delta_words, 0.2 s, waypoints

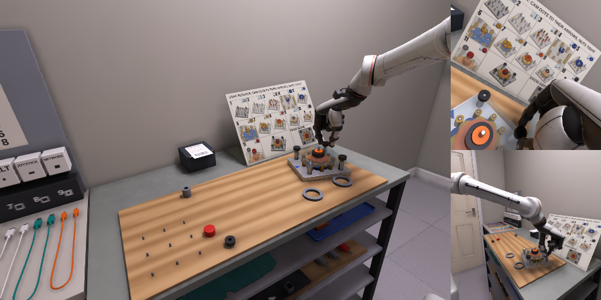R 353 368 820, -1 100 -2, -35 2 94, 6, tips 14 47 177, 29 86 178, 9 63 99, -14 59 89, -30 57 80. Base. Camera 1257, -3 42 91, 100 8 0

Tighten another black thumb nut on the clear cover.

R near 1 close 6t510507498i496492497m500500500r500500499l500500500 B500500500
